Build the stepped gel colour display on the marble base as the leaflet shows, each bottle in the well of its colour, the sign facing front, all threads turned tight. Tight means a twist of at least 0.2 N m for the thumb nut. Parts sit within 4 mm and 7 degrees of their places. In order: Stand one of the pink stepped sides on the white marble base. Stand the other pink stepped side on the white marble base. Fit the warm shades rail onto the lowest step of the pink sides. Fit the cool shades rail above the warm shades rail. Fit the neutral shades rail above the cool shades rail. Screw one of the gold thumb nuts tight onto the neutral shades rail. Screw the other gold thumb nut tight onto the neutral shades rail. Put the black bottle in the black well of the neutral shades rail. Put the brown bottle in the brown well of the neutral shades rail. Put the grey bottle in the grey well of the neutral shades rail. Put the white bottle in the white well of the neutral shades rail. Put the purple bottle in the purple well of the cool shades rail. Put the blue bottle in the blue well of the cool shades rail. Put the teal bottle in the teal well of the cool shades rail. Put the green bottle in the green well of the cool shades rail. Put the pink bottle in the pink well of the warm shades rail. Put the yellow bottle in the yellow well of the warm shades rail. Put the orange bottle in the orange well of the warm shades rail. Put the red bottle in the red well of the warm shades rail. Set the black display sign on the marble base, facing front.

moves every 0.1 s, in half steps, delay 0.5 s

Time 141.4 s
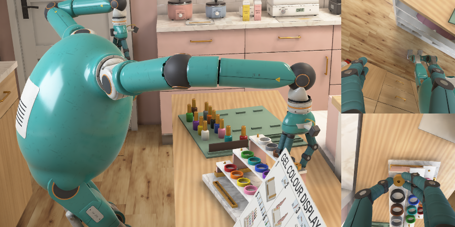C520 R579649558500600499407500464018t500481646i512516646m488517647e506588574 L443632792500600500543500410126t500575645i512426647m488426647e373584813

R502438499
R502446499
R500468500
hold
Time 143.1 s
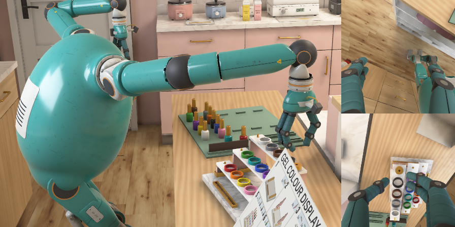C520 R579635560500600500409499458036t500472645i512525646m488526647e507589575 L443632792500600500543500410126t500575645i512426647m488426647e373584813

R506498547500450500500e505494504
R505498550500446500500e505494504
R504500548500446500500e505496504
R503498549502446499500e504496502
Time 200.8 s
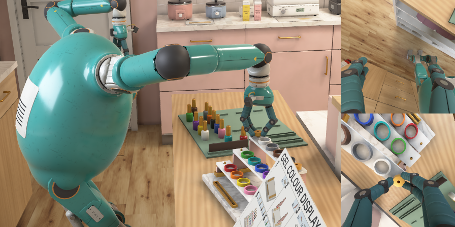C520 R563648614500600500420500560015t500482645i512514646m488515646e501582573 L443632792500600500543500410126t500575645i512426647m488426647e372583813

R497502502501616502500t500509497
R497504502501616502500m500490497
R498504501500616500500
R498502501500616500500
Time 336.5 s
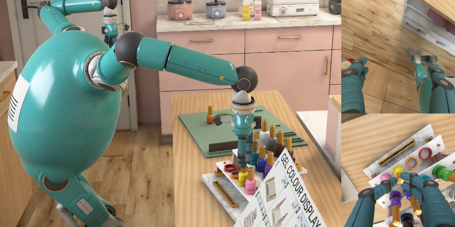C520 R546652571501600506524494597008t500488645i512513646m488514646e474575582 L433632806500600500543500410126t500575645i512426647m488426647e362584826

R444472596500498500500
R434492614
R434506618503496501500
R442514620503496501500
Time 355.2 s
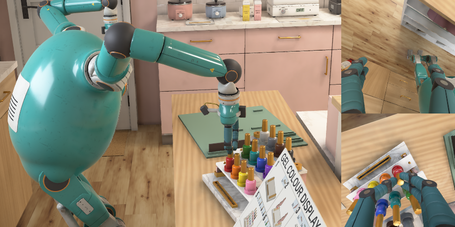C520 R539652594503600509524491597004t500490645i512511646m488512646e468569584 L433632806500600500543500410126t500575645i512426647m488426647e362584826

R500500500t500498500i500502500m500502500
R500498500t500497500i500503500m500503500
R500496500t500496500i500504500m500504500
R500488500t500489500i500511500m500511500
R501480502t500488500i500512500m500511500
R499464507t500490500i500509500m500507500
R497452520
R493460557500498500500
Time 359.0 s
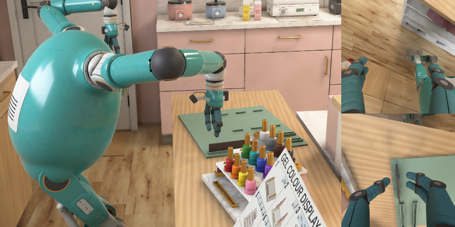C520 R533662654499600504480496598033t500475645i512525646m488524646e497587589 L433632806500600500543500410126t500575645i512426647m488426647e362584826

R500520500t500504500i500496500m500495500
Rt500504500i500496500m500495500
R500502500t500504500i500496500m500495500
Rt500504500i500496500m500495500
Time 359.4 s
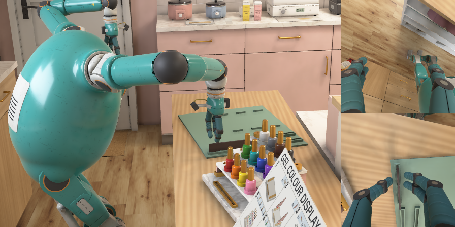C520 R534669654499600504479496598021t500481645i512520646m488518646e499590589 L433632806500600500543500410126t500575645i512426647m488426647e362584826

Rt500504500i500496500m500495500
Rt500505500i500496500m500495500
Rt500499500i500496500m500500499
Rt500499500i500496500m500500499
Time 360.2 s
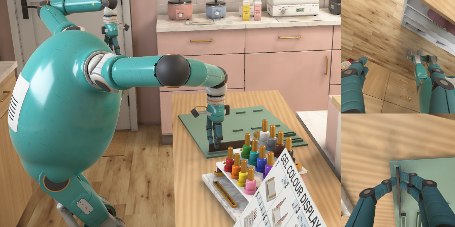C520 R534674654499600504479496598003t500490646i512511646m488509647e500592590 L433632806500600500543500410126t500575645i512426647m488426647e362584826

Rt500522488i500484492m500483492
Ri500484492
Ri500483492m500483492
hold
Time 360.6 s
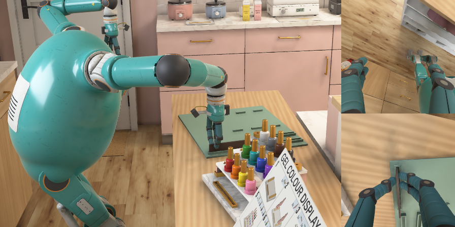C520 R534674654499600504479496598003t500488646i512508647m488509646e500592590 L433632806500600500543500410126t500575645i512426647m488426647e362584826

hold
R500488500
R500474500
R500452500
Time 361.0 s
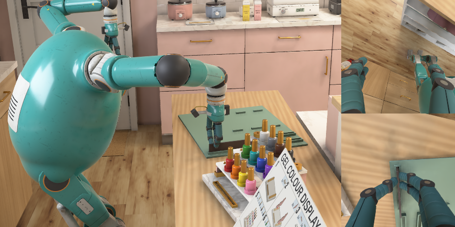C520 R534674654499600504479496598000t500492645i512508646m488508646e500592590 L433632806500600500543500410126t500575645i512426647m488426647e362584826

R500432500
R500404496
R498386488498504501500
R491388473498526501500
R486406460500552500500e440456484
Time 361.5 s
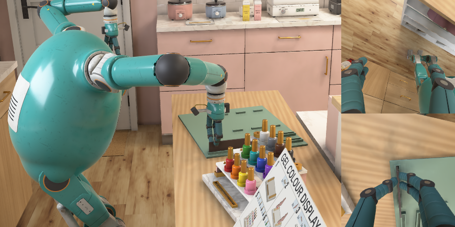C520 R534672654499600504479496598000t500492645i512508646m488508646e499591590 L433632806500600500543500410126t500575645i512426647m488426647e362584826

R484434447500574500500
R481460442500586500500
R480480440498590501500
R483492443498590501500
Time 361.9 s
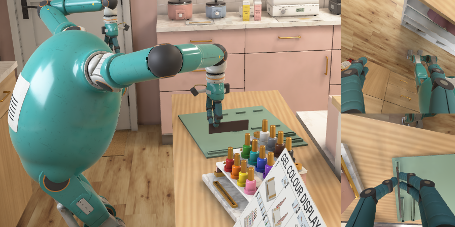C520 R534652653499600504480496598000t500492645i512508646m488508646e494583588 L433632806500600500543500410126t500575645i512426647m488426647e362584826

R489496444498590501500
R492496445500590500500
R495496447500590500500
R496496449498590501500
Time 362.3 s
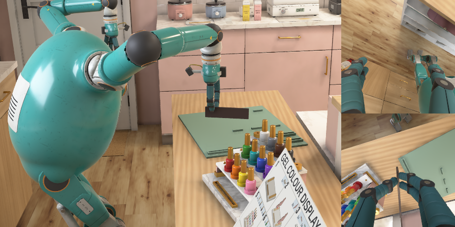C520 R530636642501600504530496595000t500492645i512508646m488508646e479574585 L433632806500600500543500410126t500575645i512426647m488426647e362584826

R499496450497590499500e474490503
R502496451497590499500e481502495
R505496451498590501500e487508494
R505496451498590501500e491500500
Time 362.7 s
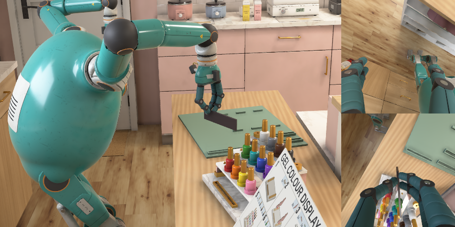C520 R527635630503600502583496556000t500492645i512508646m488508646e466565585 L433632806500600500543500410126t500575645i512426647m488426647e362584826

R506498453498590501500e492496502
R507496452498592501500e495500499
R506496450498592501500e498498501
R509496451498590501500
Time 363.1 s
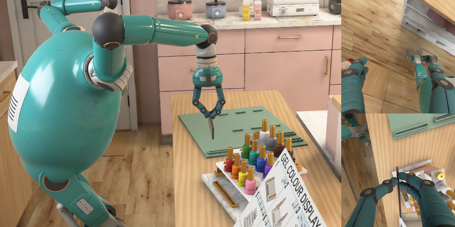C520 R527634619504600498600496492000t500492645i512508646m488508646e460562586 L433632806500600500543500410126t500575645i512426647m488426647e362584826

R509498451498590501500
R511498450500590500500
R510496448500590500500m500482491
R511496446501590502500
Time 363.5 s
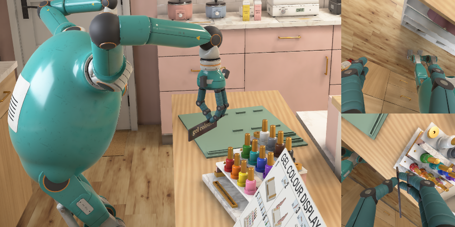C520 R528633609501600496572497431000t500492645i512508646m488508646e458563586 L433632806500600500543500410126t500575645i512426647m488426647e362584826

R511496443501590502500
R509498439498590501500
R510504437498590501500
R512510431500590500500
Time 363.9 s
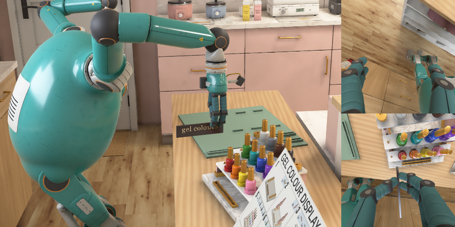C520 R530633598497600497513497401000t500492645i512508646m488508646e459560588 L433632806500600500543500410126t500575645i512426647m488426647e362584826

R515528425500584500500
R513550421500572500500
R511584434500542500500
R508608454500514500500
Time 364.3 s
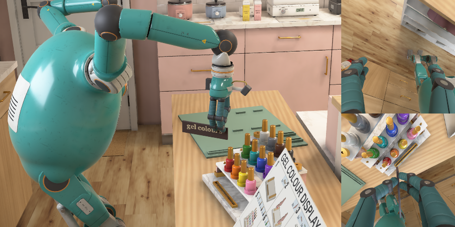C520 R532632586495600500448497415000t500492645i512508646m488508646e462558590 L433632806500600500543500410126t500575645i512426647m488426647e362584826

R503612477
R501600493
R498572501
R498542501
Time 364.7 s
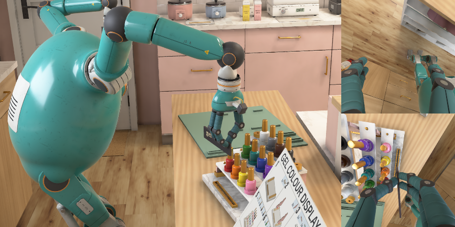C520 R535638570496600503408497461000t500492645i512508646m488508646e468560590 L433632806500600500543500410126t500575645i512426647m488426647e362584826

R500518500
hold
hold
Rt500519490
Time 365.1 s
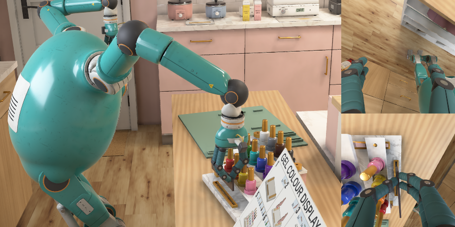C520 R536661563496600504406497467000t500492645i512508646m488508646e477569587 L433632806500600500543500410126t500575645i512426647m488426647e362584826

hold
hold
hold
R500502500502504499500
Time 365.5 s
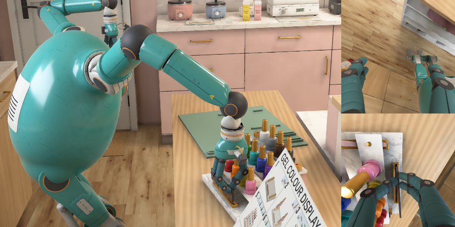C520 R536666564496600503406497466000t500492645i512508646m488508646e478571586 L433632806500600500543500410126t500575645i512426647m488426647e362584826

R503504501505510497500
R503506501505510497500
R503508501503506498500
R500510500
R499508498
R501506497
R503504494
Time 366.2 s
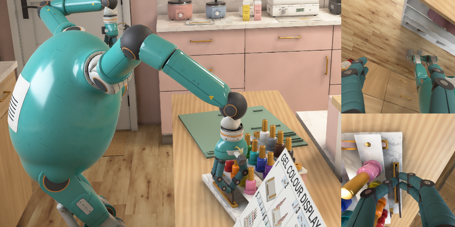C520 R536667564497600505405499469000t500492645i512508646m488508646e478571586 L433632806500600500543500410126t500575645i512426647m488426647e362584826

R501504495497500499500
R499504498495500499500
R499504503495500499500
R500504504495500499500
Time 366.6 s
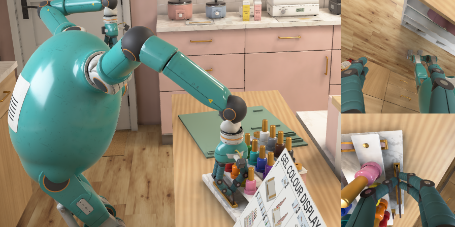C520 R536669564498600507404500472000t500492645i512508646m488508646e479572586 L433632806500600500543500410126t500575645i512426647m488426647e362584826

R499504503
R498504501
hold
hold
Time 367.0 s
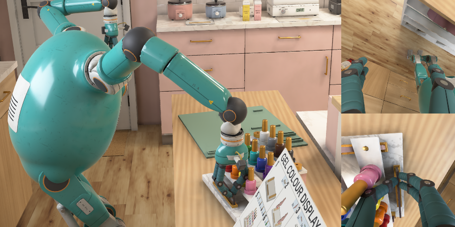C520 R537670563498600505404500472000t500492645i512508646m488508646e479572586 L433632806500600500543500410126t500575645i512426647m488426647e362584826

R500504500t500510496i500491497m500490496
Rt500500501i500499500m500499500
Rt500499500i500501500m500501500
R500500500t500498500i500503500m500503500
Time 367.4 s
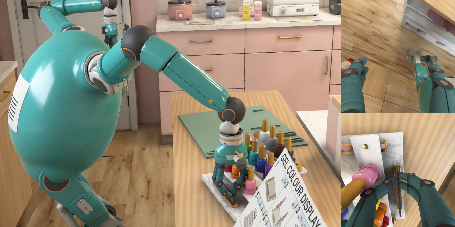C520 R537670563499600502404500472000t500492645i512508646m488508646e479571586 L433632806500600500543500410126t500575645i512426647m488426647e362584826

R500492500t500497499i500504500m500504500
R500478500t500497499
R497456502
R491434508t500498500i500502500m500502500e468472504
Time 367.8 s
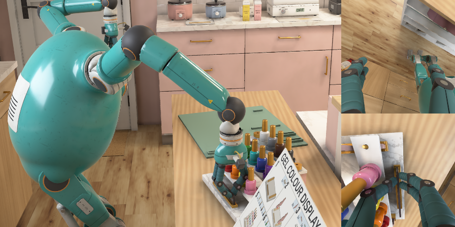C520 R537670563499600502404500472001t500490646i512508646m488509647e479571586 L432632806500600500543500410126t500575645i512426647m488426647e362584826

R479410516
R468394525t500499500
R460384530t500499500i500501500m500501500
R457386534
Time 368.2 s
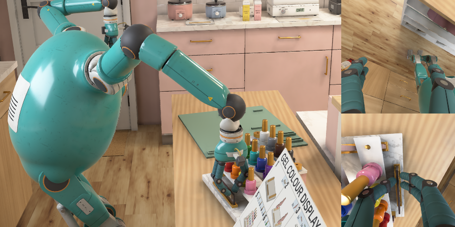C520 R536667563499600502404500472008t500487645i512512647m488512647e478570586 L433632806500600500543500410126t500575645i512426647m488426647e362584826

R466412526e441478510
R479440519e444522474
R485456513e450554453
R485460511e460560454
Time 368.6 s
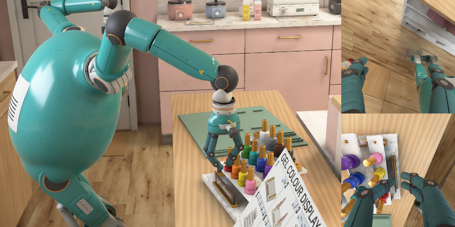C520 R531647567499600502404500472011t500486645i512514647m488514647e468561589 L433632806500600500543500410126t500575645i512426647m488426647e362584826

R489470509e477548467
R492480507498500501500e488532479
hold
hold
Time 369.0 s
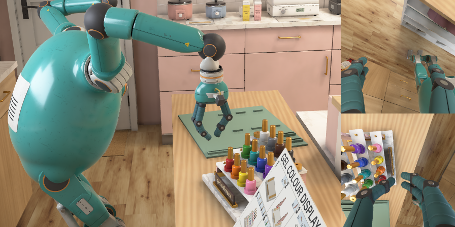C520 R524629573500600502404500472012t500485645i512514647m488514647e455557590 L433632806500600500543500410126t500575645i512426647m488426647e362584826

R500500500
hold
hold
hold
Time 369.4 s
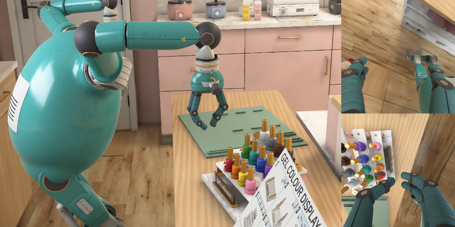C520 R522624574499600502404500472012t500485645i512514647m488514647e448567583 L433632806500600500543500410126t500575645i512426647m488426647e362584826

hold
hold
hold
hold
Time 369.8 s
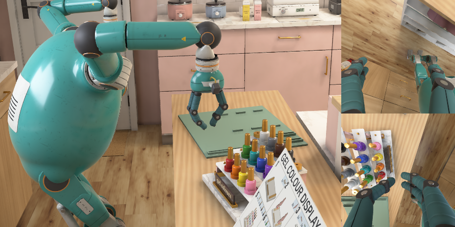C520 R522624574499600502404499472012t500485645i512514647m488514647e448567583 L433632806500600500543500410126t500575645i512426647m488426647e362584826

hold
hold
hold
hold
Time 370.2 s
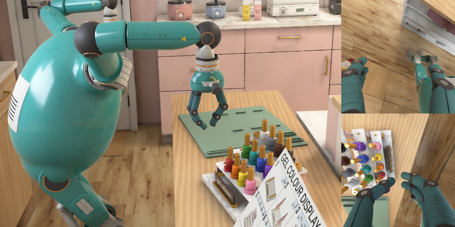C520 R522624574499600502404500472012t500485645i512514647m488514647e448567583 L433632806500600500543500410126t500575645i512426647m488426647e362584826

done
